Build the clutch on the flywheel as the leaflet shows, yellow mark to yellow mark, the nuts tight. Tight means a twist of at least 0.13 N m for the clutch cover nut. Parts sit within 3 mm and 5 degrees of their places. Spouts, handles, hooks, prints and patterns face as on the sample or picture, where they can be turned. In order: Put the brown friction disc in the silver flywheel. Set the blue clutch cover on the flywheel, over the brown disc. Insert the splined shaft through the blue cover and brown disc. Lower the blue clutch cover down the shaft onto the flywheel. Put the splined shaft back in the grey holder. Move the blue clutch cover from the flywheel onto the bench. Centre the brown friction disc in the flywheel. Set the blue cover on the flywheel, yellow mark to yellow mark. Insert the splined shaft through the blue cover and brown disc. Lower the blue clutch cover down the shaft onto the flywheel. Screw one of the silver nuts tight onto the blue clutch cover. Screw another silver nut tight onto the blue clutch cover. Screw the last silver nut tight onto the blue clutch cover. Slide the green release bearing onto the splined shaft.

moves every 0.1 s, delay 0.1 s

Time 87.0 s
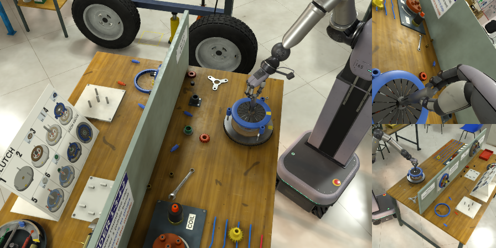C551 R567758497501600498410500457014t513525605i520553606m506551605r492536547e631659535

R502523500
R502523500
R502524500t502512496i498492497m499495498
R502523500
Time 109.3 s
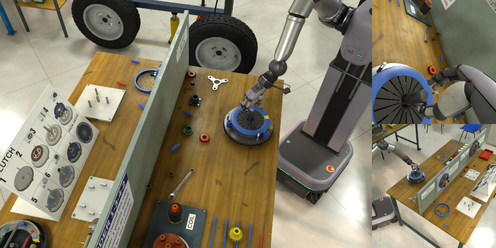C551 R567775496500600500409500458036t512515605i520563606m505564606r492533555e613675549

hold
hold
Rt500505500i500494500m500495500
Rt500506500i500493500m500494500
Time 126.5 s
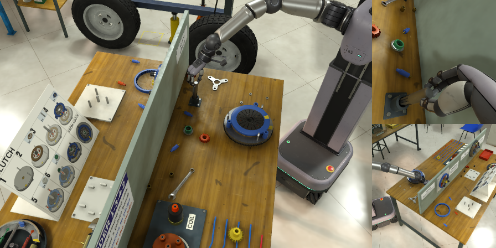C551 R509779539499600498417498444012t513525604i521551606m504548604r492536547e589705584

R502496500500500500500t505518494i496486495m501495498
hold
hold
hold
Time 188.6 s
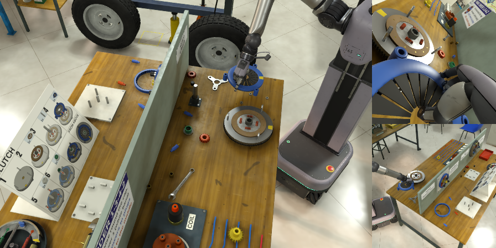C551 R560784539500600499444499417033t515516599i512587604m505538553r492536547e599687602

R496489433502503497500i502468503e495484415
R501491432501503498500t499512491e503484408
R505492432501503498500i502468503e513486402
R509494432502503499500e525489398
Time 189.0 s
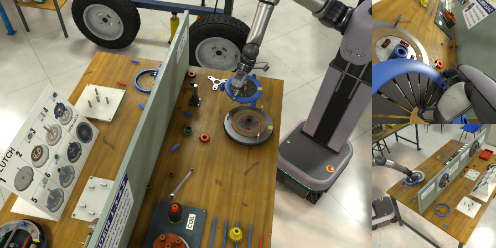C551 R556782518503600499441501419034t516517598i513587604m505538553r492536547e598682575

R511494434502503499500e534498402
R512494434502503498500t498511493i500470503e540509408
R518494432502503497500e547513408
R522496448503502496500e547510418
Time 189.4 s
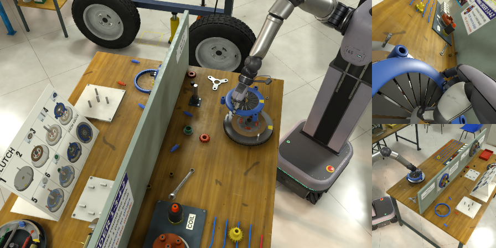C551 R556782498502600498438500421033t514516598i513587604m505538553r492536547e606683549

R516493470e532508452
Re517504477
Rt498511493e509503488
Re507502491
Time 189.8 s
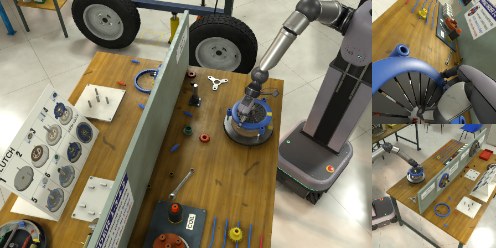C551 R560782487504600500437502422034t516516598i512587604m505538553r492536547e613685540

Re507502491
R504494501502500498500e507502490
Re507502490
Re507502490
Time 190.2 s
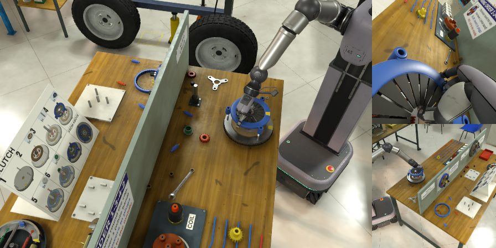C551 R560782487504600500437502422034t515516598i512587604m505538553r492536547e613685540

Re507502491
Re507502491
Re507502491
Re507502491
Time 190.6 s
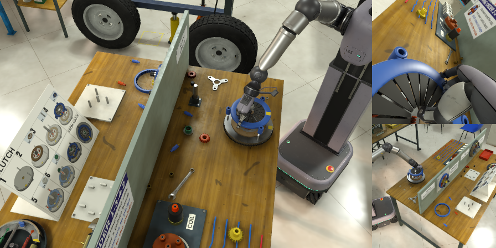C551 R560782487504600500437503422034t515516598i512587604m505538553r492536547e613685540

Re507502491
R505494504502500498500e507500492
R506493504e506499493
R506493504e506498494
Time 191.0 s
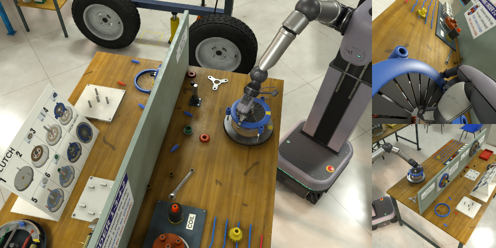C551 R560782488505600500437503422034t515516598i512587604m505538553r492536547e613685540

Re506499493
R505494503e506501491
Re507501491
Re508500491
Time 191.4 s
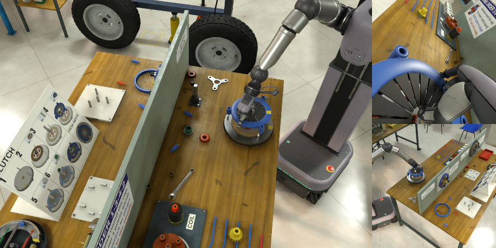C551 R560782488505600501437504422034t515516598i512587604m505538553r492536547e612684541

Re508500491
hold
hold
R503495502501500499500
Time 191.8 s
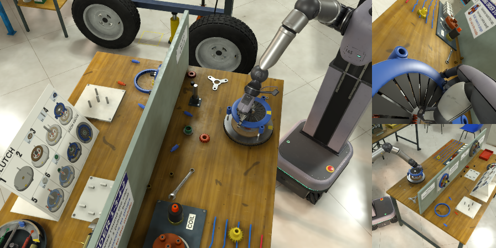C551 R561782488505600501437504422034t515516598i512587604m505538553r492536547e612684541

R502496502500500499500
R502497502499500500500
R502497502498500500500
hold
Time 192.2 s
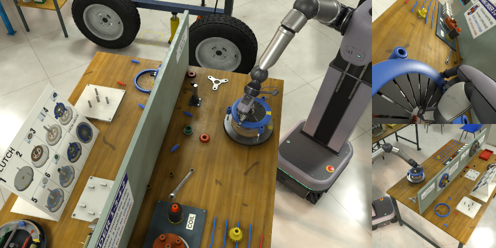C551 R560782488504600499437502422034t515516598i512587604m505538553r492536547e609685544

hold
hold
R505495502
hold
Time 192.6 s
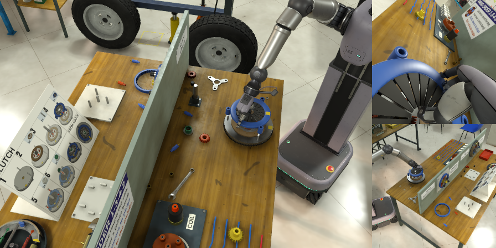C551 R560783488504600497437500422034t515516598i512587604m505538553r492536547e607685546

hold
hold
hold
R505496503
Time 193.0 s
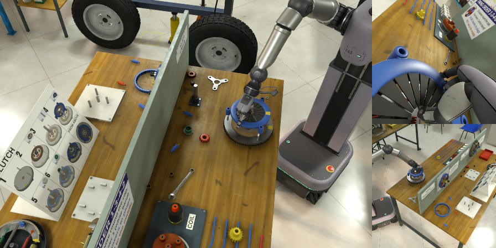C551 R560783488504600497437500422034t515516598i512587604m505538553r492536547e607685546

hold
hold
hold
hold
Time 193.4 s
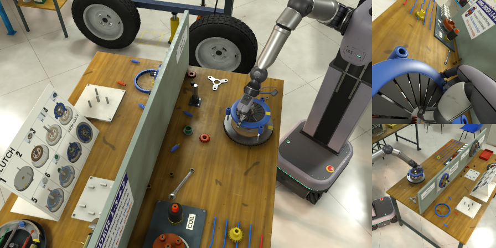C551 R560783488504600497437500422034t515516598i512587604m505538553r492536547e607685547

R505497503
R505499503
R505501503
R505502503
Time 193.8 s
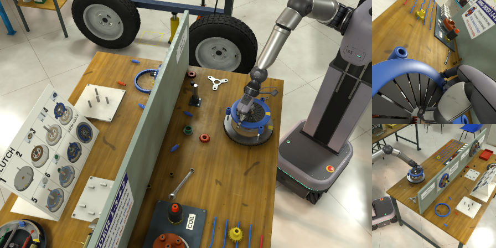C551 R560783488504600497437500422034t515516598i512587604m505538553r492536547e606686547

R505501502
hold
hold
hold
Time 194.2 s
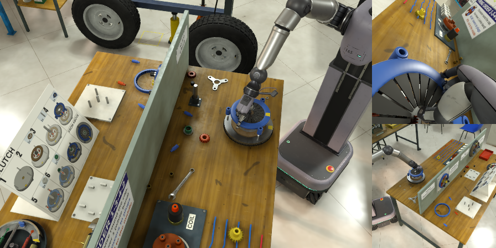C551 R560784488504600497437500423033t516517598i511587604m505538553r492536547e606687547

hold
hold
R504492503500500498500
R503491503499499498500
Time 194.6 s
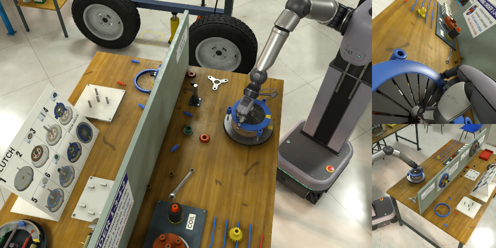C551 R560785488504600497437500423031t516517597i511585605m505538553r492536547e605687547

R503491504498499498500
R504491504497499498500
R504491505497499497500
R505490505498500497500
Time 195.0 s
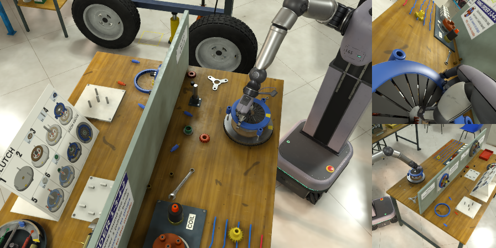C551 R559784488505600493437497422031t516518597i511585605m505538553r492536547e602687553

R505490504499500497500
R505489503
R506489502
R506489502
